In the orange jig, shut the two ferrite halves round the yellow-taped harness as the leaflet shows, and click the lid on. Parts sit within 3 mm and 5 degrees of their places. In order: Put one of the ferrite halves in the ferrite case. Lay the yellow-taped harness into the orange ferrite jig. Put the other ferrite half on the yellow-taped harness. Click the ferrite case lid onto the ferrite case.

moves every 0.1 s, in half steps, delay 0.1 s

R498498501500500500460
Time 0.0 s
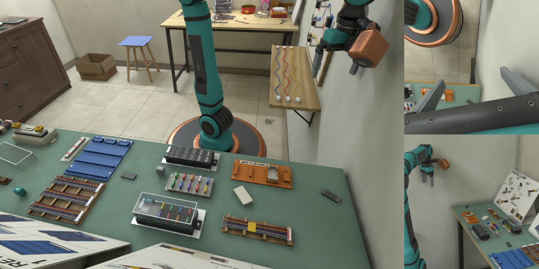C541 R598585413500600500600500507108

R488502496497500499460
R472508487496498501460
R451520470489492498461
R434532448479484497500
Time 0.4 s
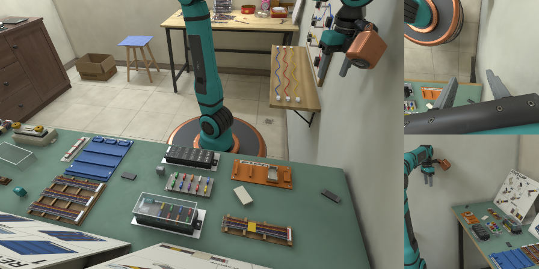C541 R594586411500600498600500508037

R427542426471478495500
R432548415465474494500
R442552409462472494500
R453552407461470492500
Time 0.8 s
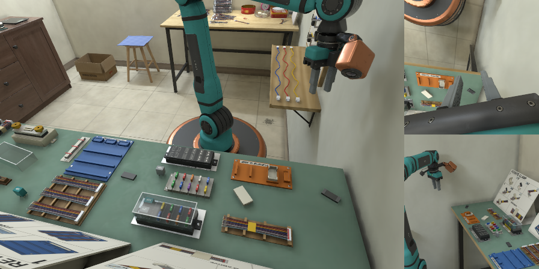C541 R583594397505598481598499522037

R463552404460468490500
R469554403461468488500
R478554402461470485500
R483554401463470484500
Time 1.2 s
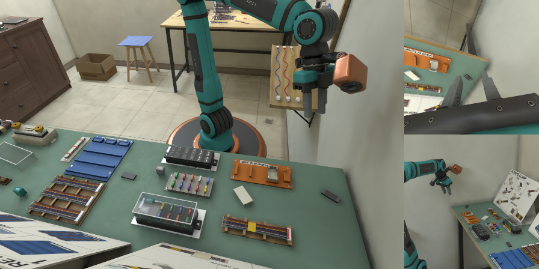C541 R578604381517591463592500540037

R490556401465470483500
R497556404466470482500
R501554411469474482500
R505546420475478483500
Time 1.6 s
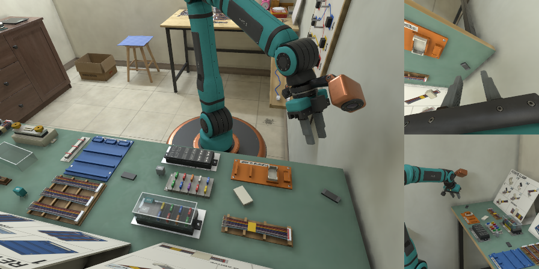C541 R577615363535579450582500557037

R507540431478482485500
R509536441481484486500
R510532450482486488500
R511528455486488490500
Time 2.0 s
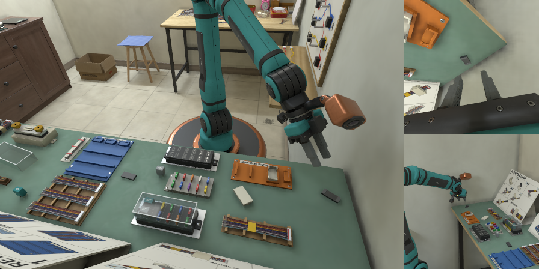C541 R579621353546571446576500565037

R513528458489488491500
R517528460489490491500
R517526465490490492500
R518522469493494493500
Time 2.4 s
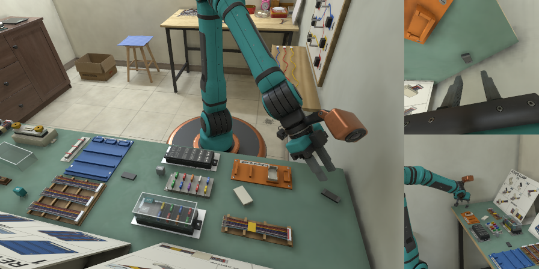C541 R581626347552566445573500569037

R513516477495496496500
R511510483
R506504494
R503500498
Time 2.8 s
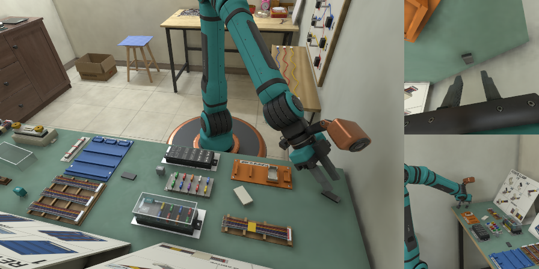C541 R583628343554564445572500570037

hold
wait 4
R498496504
hold
hold
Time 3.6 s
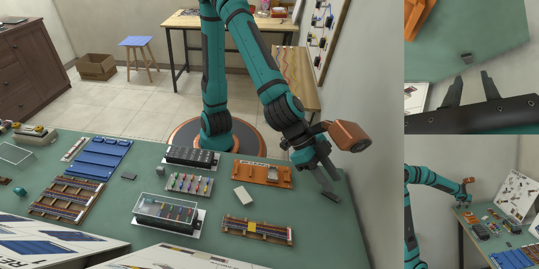C541 R583628343554564445572500570037

hold
R500498500
R503506498
R506516494
R508528490
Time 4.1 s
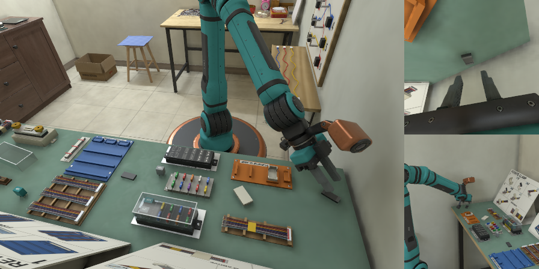C541 R584629343554564445572500570037

R509536489
R508532490
R506526494
R502516499
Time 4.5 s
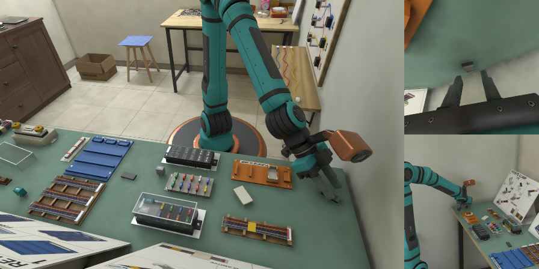C541 R585635341554564445572500570037

R501510502
R499504503
hold
hold
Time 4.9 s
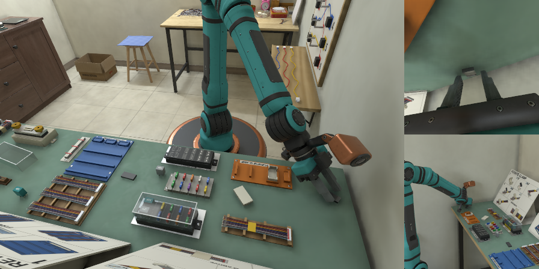C541 R585637341554564445572500570037

hold
R498498501502500499463
hold
hold
hold
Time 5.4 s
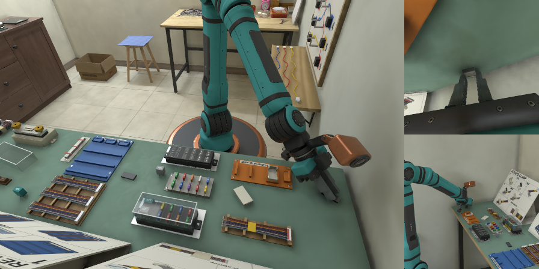C541 R585637341554564445572500570019

R499490503
R498480504498500501500
R493468504498504501500
R488462508498510501500
R482462509501516502500
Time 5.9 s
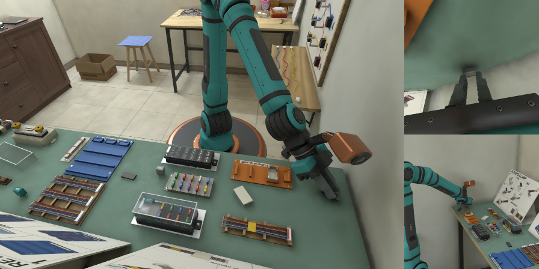C541 R585634341553564444572500569019

R479468512501520502500
R476474511504520502500
R479482512504520502500
R478488510504518502500
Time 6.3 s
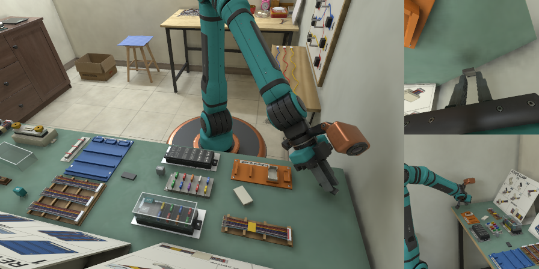C541 R581629343546565440579500561019

R481492510502518503500
R481494510502516503500
R481494510505516504500
R481496510507516503500
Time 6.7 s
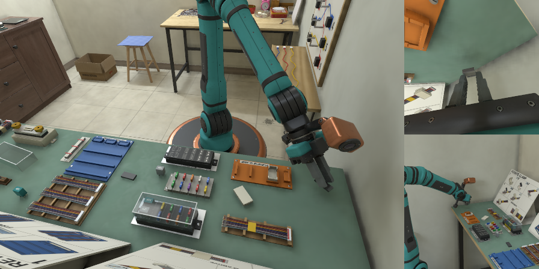C541 R578628344538567437586500552019

R478496510507518503500
R478496510505520504500
R474496512505522504500
R473496513507524503500
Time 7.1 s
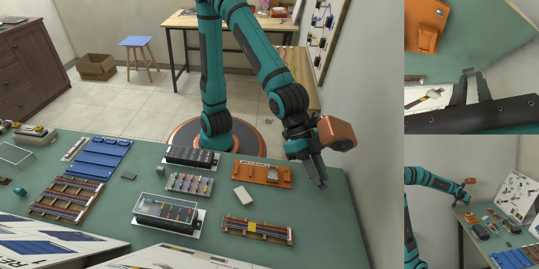C541 R575628346531570436590500543019

R468494514507528503500
R465494516507532503500
R462494518504534502500
R458494520501538502500
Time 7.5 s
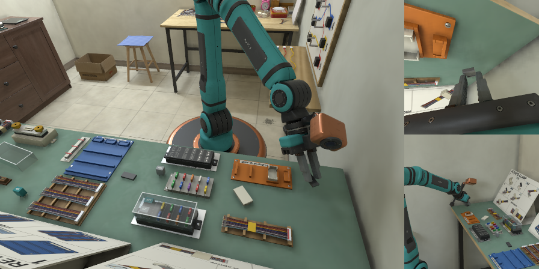C541 R569627348518573434597500526019

R455494523498540501500
R453494524496540501500
R452494525491540501500
R450496526487540502500
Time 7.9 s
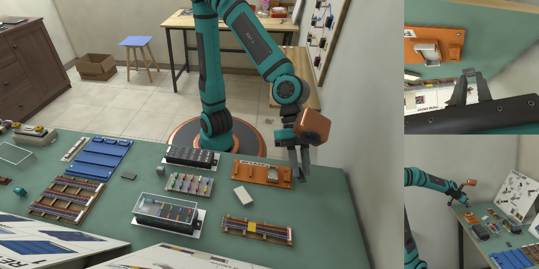C541 R562627352504572431600500506019

R445496529484542501500
R445500529484538501500
R445502529487530502500
R456506524491520501500
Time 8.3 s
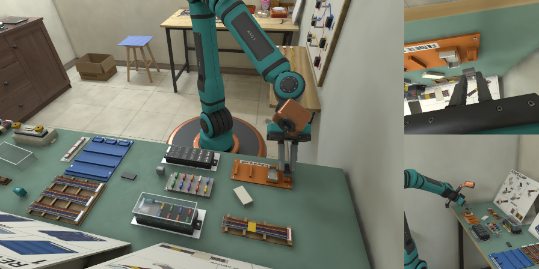C541 R553627356487566426599500483019

R471508517
R485506510498504501500
R493504504
hold
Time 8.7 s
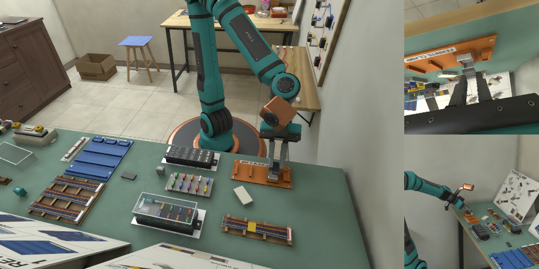C541 R548628359482564425597500477019

hold
R497504502
R497510502
R497516502500502500500
R498516501
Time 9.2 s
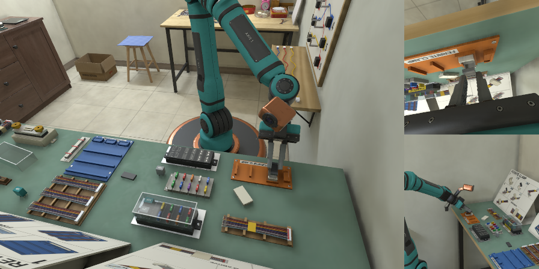C541 R548630359482564425597500477019

R498516501
R499514503
R499514503
R499512503
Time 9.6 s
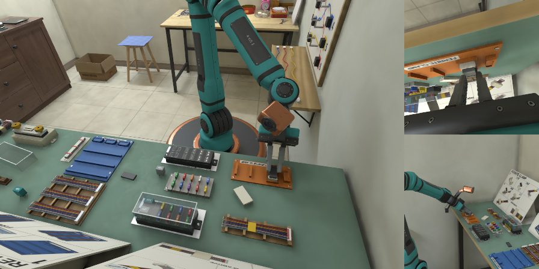C541 R548632359481564425597500476019

R500510500
R500506500
R499504503
R499500503
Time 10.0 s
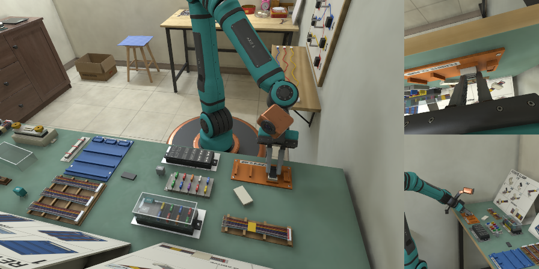C541 R548634359481564425597500476019

hold
hold
R500498500500500500520
hold
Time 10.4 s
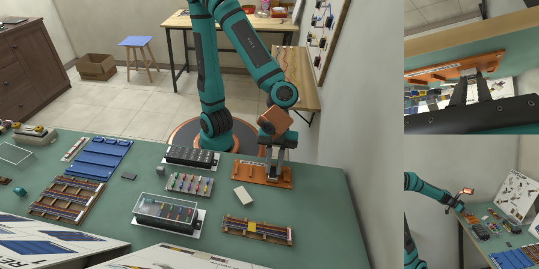C541 R548634359481564425597500476031

hold
R499498503
R499496503
R498482501
R495468496500498500500
R491460489502488499500
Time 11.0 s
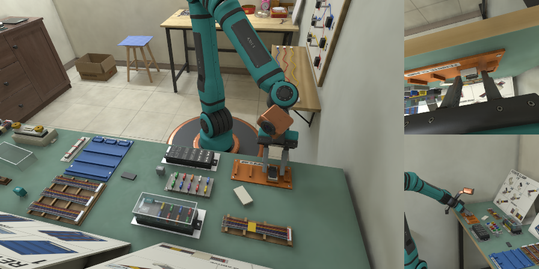C541 R548632358482564425597500476039

R485462481504478499500
R482470476506470498500
R480478473504468499500
R482484473503470498500
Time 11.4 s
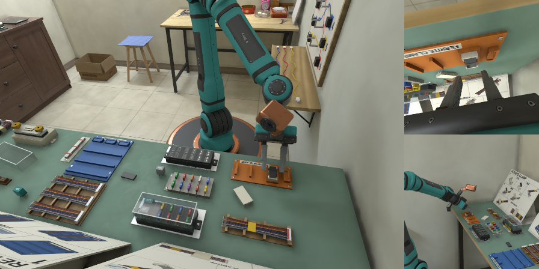C541 R545628355491566426599501489039

R482490476502472499500
R486494478503476501500
R486496483503478501500
R490496485503480501500
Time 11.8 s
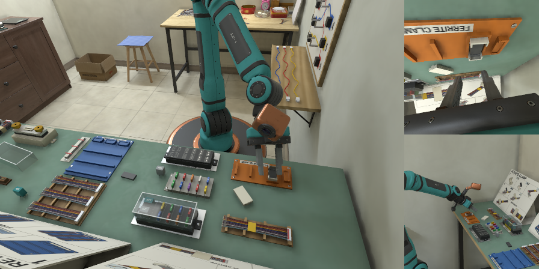C541 R542627351504568427600500506039

R490496488502482499500
R492496488503484501500
R491496489503484501500
R492496488503484501500
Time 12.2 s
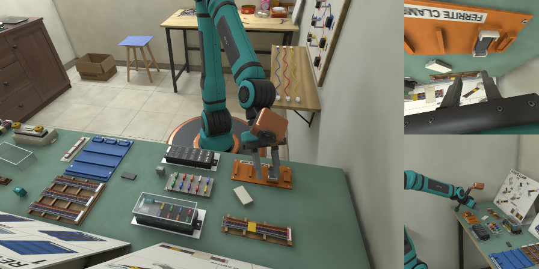C541 R541626348512569429599500516039

R491496489503484501500
R492498488503482501500
R491496487501482502500
R490496485501480502500
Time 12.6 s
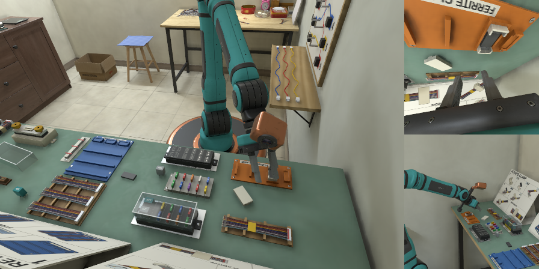C541 R540626346517571432597500525039

R489496483503476501500
R488496482503472501500
R486496478506468501500
R485496477504462502500
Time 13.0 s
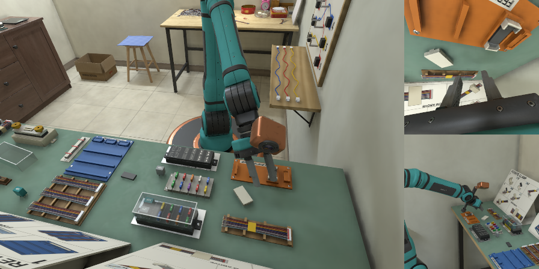C541 R537626343528572437592500540039

R482494473505458504500
R480496470505454504500
R479494468505454504500
R479496468505454504500
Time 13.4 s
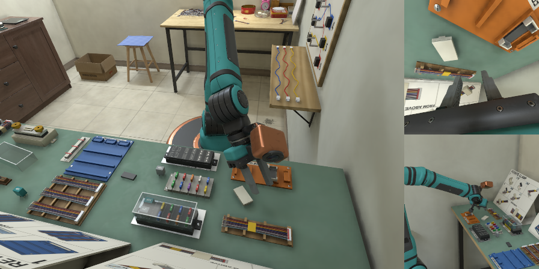C541 R535626338539575446580501559039

R479496471505454504500
R477496469506454506500
R476496468506454506500
R477498465506454506500
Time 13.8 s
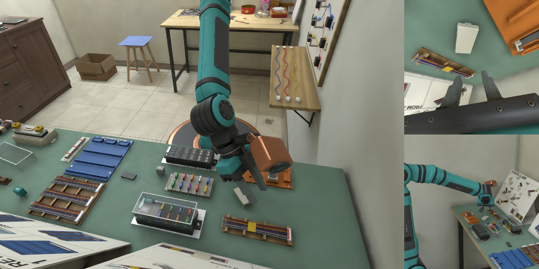C541 R531625333550577461561501579039

R476498463504454507500
R476500460504454507500
R475502459504456507500
R479504461503464505500
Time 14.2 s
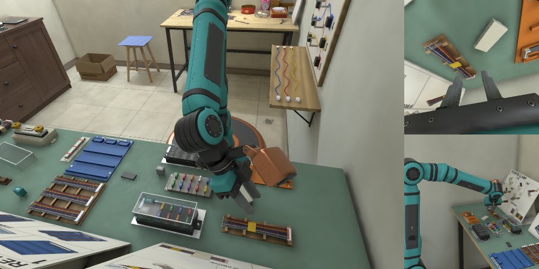C541 R526625325555581479535500594039

R484508465502474503500
R492508477501484502500
R497506485
hold
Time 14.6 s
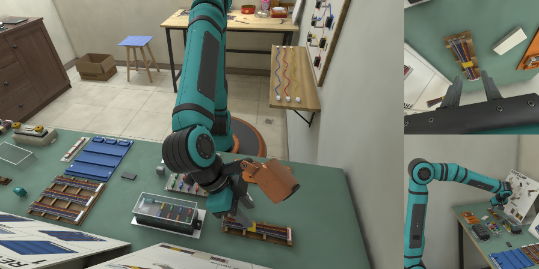C541 R524627321556582487523500597039

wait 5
R502498503
hold
hold
R501498502
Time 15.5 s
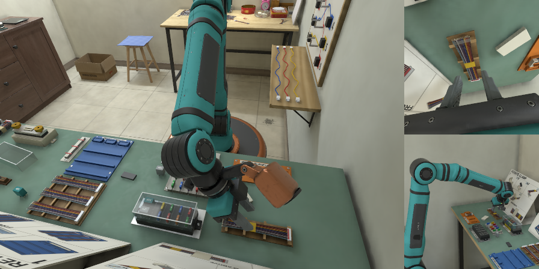C541 R525627320556582487523500597039

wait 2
R506508501
R512518500
R517530496498500501500
R517536496
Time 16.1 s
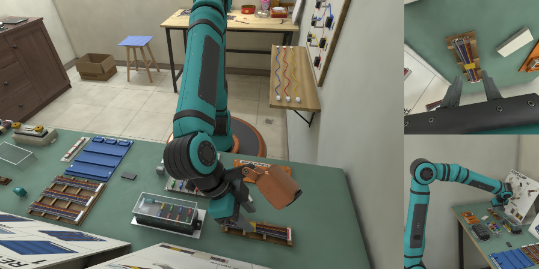C541 R526630320556582487523500597039

R513534498
R509528499
R506518501
R501510502
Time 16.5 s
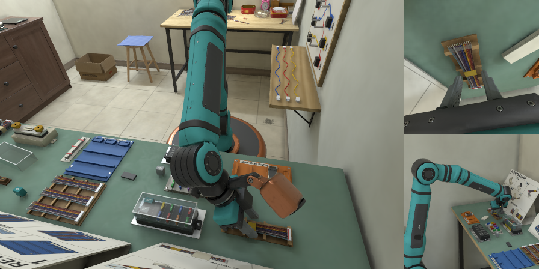C541 R528636319556582487523500597039

hold
hold
hold
R501498502500502500461
hold
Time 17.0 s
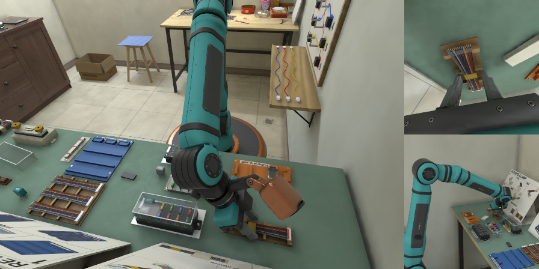C541 R528636319556582487523500597039

hold
hold
R501494502
R501482504500498500500
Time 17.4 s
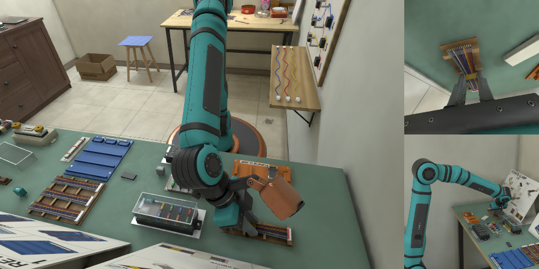C541 R528636319556582486524500597022

R502466511
R507454529
R512452552
R519464583
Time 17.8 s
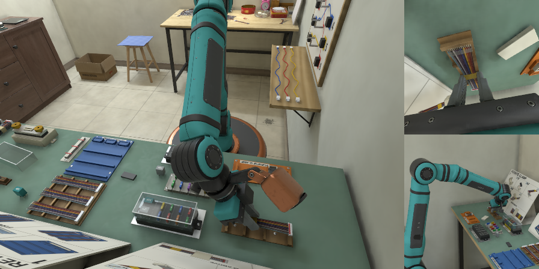C541 R529630323556582487523500597022

R525480608
R529494624
R530500629
R530504629
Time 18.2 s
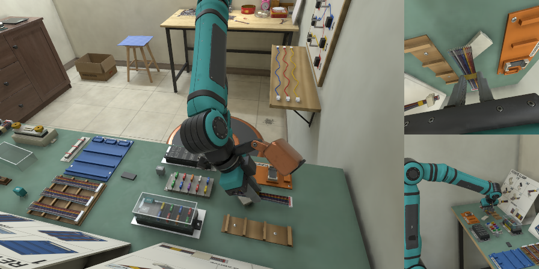C541 R534628345556582486523501597022

R527508621
R524514602
R517518577
R510518548
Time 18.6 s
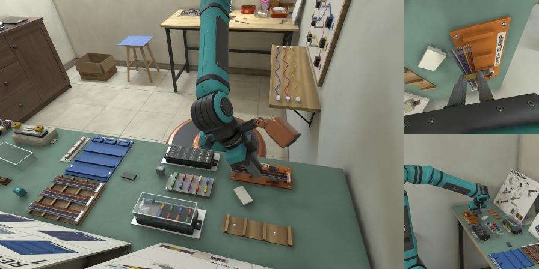C541 R537630360556582486523500597022

R505512526
R502506511
hold
hold
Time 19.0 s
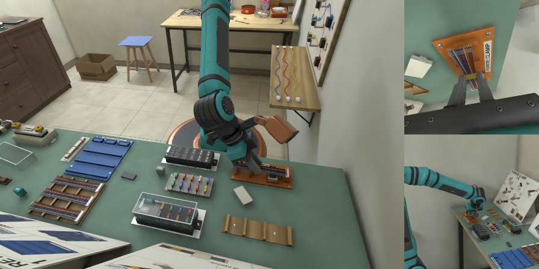C541 R538632363556582487523500597022

hold
R499504503
R499510503
R499514503
R501514502
R501512502
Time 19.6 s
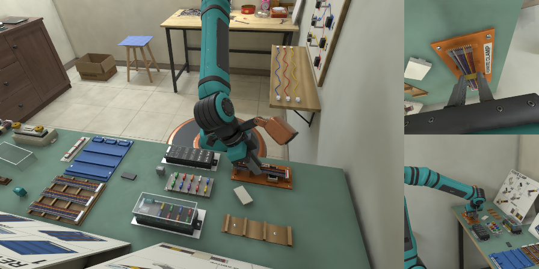C541 R538634363556582487523500597022

R501508502
hold
hold
hold
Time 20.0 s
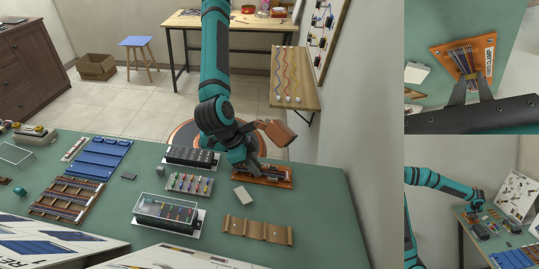C541 R538636363556582487523500597022

R499498503500500500515
hold
hold
hold
